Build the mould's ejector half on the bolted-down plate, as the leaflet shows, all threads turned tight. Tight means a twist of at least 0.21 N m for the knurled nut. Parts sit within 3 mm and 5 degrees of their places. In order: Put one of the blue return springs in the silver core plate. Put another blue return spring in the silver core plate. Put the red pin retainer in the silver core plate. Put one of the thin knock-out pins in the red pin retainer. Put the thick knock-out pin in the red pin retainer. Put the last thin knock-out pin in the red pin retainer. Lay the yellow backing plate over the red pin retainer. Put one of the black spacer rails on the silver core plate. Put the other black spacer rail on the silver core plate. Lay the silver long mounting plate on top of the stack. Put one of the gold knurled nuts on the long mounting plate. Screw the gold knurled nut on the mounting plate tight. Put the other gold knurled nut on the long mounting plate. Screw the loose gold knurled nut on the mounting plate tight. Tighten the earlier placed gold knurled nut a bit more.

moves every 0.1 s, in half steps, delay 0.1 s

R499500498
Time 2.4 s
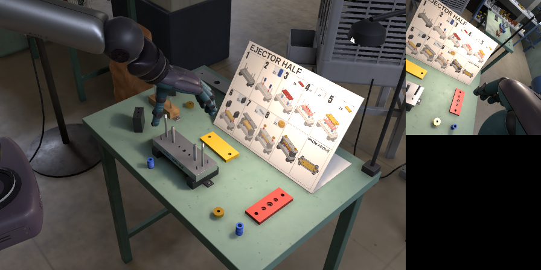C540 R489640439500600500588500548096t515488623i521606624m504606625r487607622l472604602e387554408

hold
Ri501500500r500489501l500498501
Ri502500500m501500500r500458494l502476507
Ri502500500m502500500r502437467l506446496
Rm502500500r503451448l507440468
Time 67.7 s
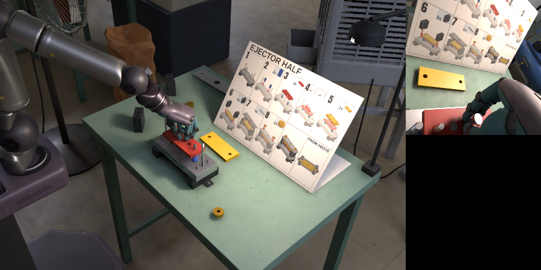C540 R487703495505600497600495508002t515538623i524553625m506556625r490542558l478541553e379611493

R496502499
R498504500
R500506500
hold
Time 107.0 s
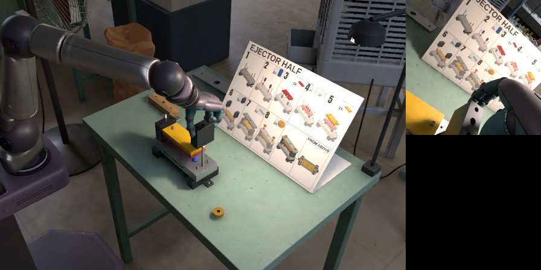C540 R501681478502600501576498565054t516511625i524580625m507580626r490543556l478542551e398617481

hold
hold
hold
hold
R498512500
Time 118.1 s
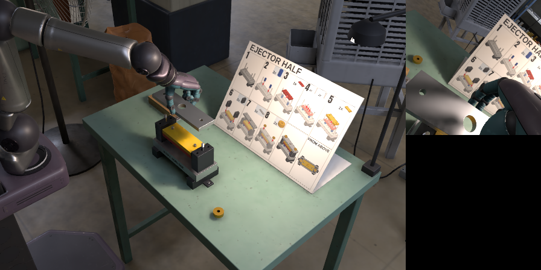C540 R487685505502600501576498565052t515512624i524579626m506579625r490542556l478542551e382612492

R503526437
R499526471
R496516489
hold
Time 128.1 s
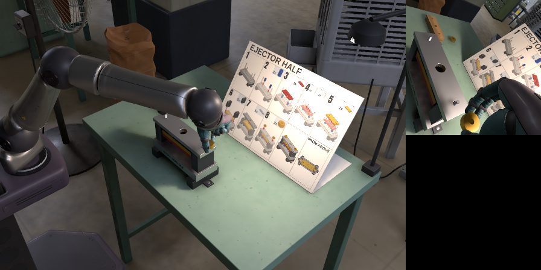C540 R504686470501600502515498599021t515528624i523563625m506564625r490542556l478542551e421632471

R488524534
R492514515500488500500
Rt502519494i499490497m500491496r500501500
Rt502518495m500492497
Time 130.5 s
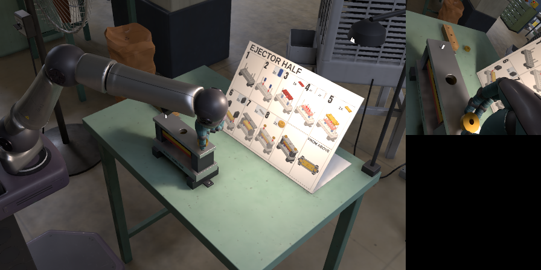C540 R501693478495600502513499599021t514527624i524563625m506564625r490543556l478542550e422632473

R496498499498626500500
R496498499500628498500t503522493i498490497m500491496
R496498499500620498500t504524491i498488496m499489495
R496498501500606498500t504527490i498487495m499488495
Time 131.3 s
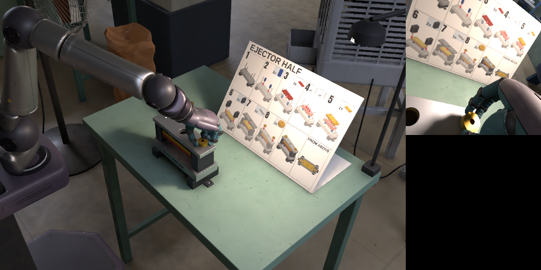C540 R501693478500600505594499533020t514528624i523563625m505564625r490543556l478542550e397615489

Rt504522492i498488496m500489495
Rt503517495i499491497m500491497
R498498500498500501500t502509498i499495499m500496499
R500498502494500501500t500501500i500499500m500499500
R501500502492500500500t500498500i500502500m500502500
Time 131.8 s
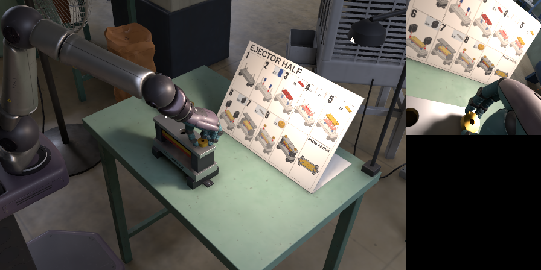C540 R501693478500600504594499533022t514528624i524563625m505564625r490543556l478542550e396615489

R505500503t500497500i500504500m500504500
R509502504t500491500i500511500m500511500r500499502l500499501
R513502505t501478499i500522500m500522500r500497504l501498505
R515502506t501465498i500530500m500529500r500499505l500499504
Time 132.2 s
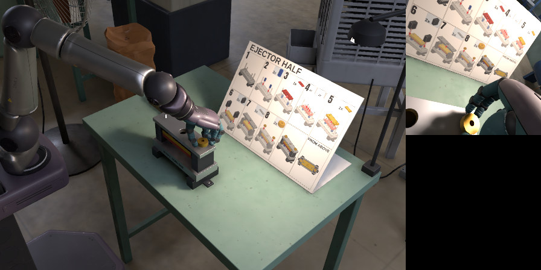C540 R502694478500600501594500533033t514522624i524569625m505570625r490543556l478542551e397615490

R515502506t501477500m501522500r500499503l500500504
R516502504t500491500r500500502l501499504
R516502504r500500502
R519502505r500500502l501499503
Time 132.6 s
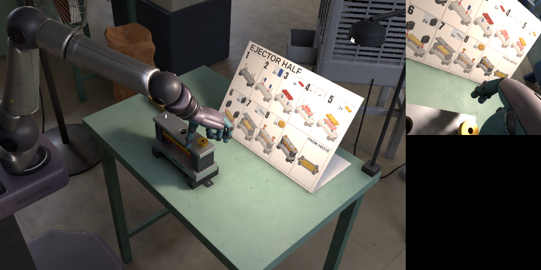C540 R505694479500600500594500533091t515492624i524598625m506599626r490541561l478540556e399616490

R523502508r500500502
R523500516r500500502
R518498527r500500502
R517498533
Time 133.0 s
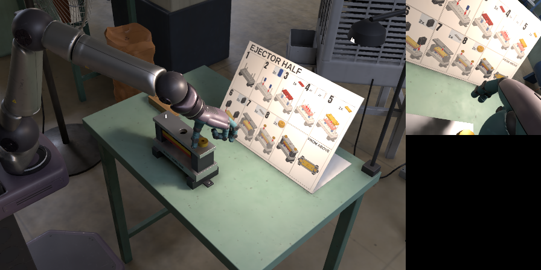C540 R508695481500600500594500533090t515494624i524599625m506599625r490541564l479539559e402617490

R523498534t501504501r500499501
R531498524
R539498507t500509502r500500501
R538500488t498510502
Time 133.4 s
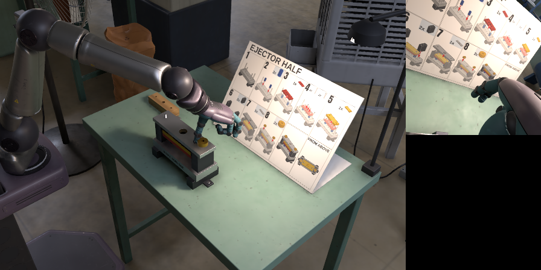C540 R512694486500600500594500533096t518488623i524599625m506599625r490540566l479539559e404618491

R530500470t495509502
R514500458t493506501
R497498454t490502500
R479498460t491498499
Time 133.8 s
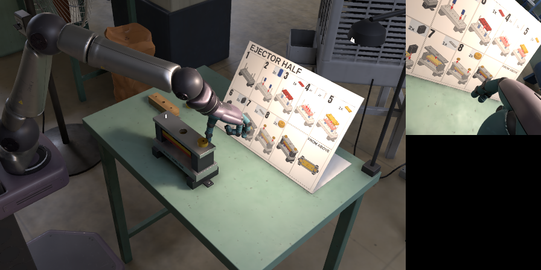C540 R517695484500600500595500533083t520501626i524599625m506599625r490540566l479539559e409621491

R463498473t493494499
R457498490t497491498
R456498510t500490498
R467500527t504490498
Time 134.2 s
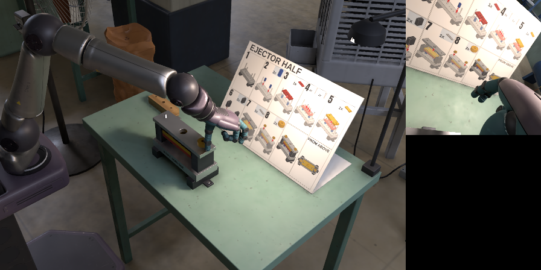C540 R514694478500600500594500533083t508501625i524599625m506599625r490540566l479539559e407619489

R481498539t507492499
R499498541t509495500
R515498539t511500501
R528498527t509505502
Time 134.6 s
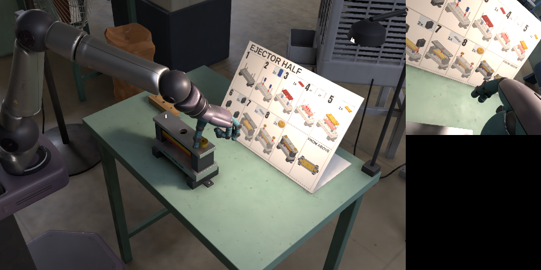C540 R510695482500600500594500533096t509487622i524599625m506599625r490540566l479539559e403618490

R537500509t506509503
R536500488t501510503
R529500472t498511503
R516500461t494509502
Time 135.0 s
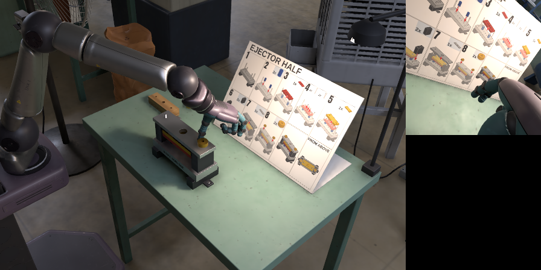C540 R515695486499600501594500533095t523489623i524599625m506599625r490540566l479539559e407620491

R497500454t492506501
R479500458t490501500
R464500471t489496499
R456500487t489489498
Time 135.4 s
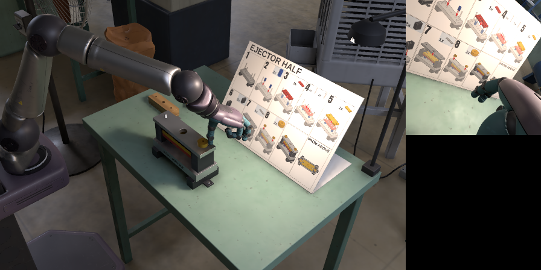C540 R517694481500600501595500533077t521507626i524599625m506599625r490540566l479539559e409621489

R453500505t493483497
R463500524t500482497
R479498538t505486497
R498498543t508492499
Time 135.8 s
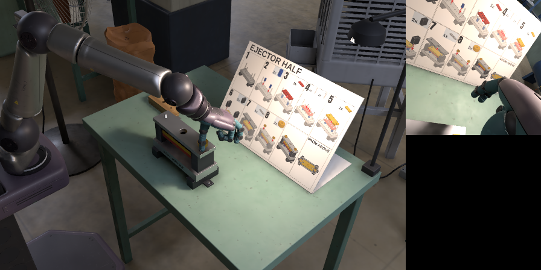C540 R511695479500600500594500533089t506495624i524599625m506599625r490540566l479539559e404618489

R515498539t509497500
R529498525t509503502
R537500507t505507503
R536500488t502509503
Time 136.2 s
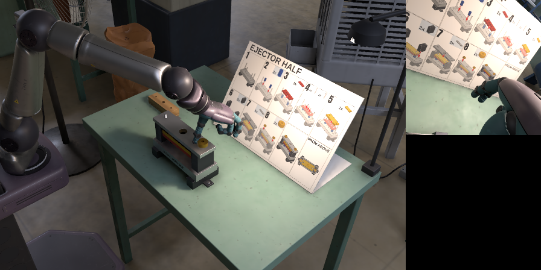C540 R512694486500600500594500533096t516484621i524599625m506599625r490540566l479539559e404618491

R529500472t498512503
R516500461t495512503
R499500452t492508502
R480500456
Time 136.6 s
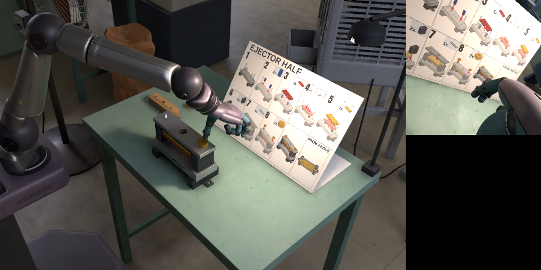C540 R517694484499600501595500533089t527495625i524599625m506599625r490540566l479539559e409621490

R465502467t488497499
R456500485t486490497
R452502501t486482496
R460502521t493476496
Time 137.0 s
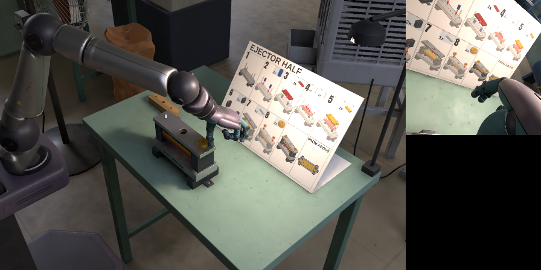C540 R514694479500600500595500532070t514514626i524599625m506599625r490540566l479539559e407619489

R477500538t501480496
R498500543t505488498
R516500537t507495499
R529498523t508501502
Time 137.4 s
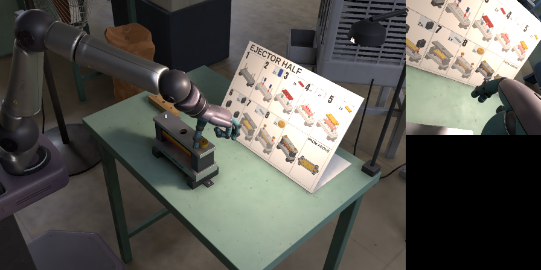C540 R510695483500600500594500533096t506485621i524599625m506599625r490540566l479539559e403618490

R537498507t506506502
R534500496t504510504
R523500491t500514504
Rt495514504
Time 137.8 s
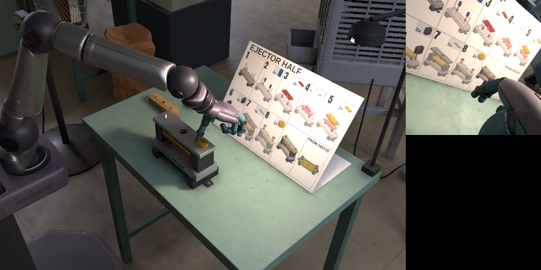C540 R515695486499600501594500533096t521483621i524599625m506599625r490540566l479539559e407620491

Rt492511502
R499498494t491507501
Rt491504500
Rt491502500
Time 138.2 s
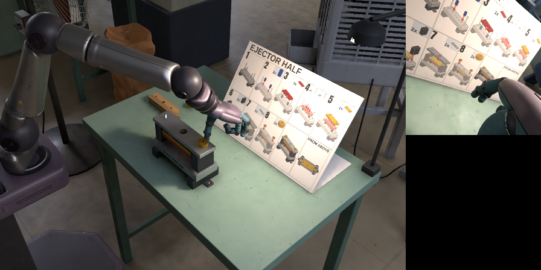C540 R516695486499600501595500533087t520497625i524599625m506599625r490540566l479539559e408620491

R501498486t492500499
R505498472t493498499
R501498461t496496499
R491500459t498494499
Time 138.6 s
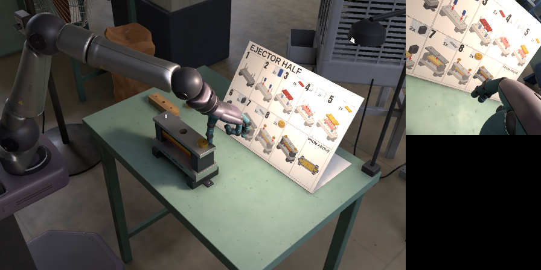C540 R517695484500600500594500533083t512501625i524599625m506599625r490540566l479539559e409620490

R475500467t499492499
R462500477t500490498
R458498496t502491498
R458498513t504492498
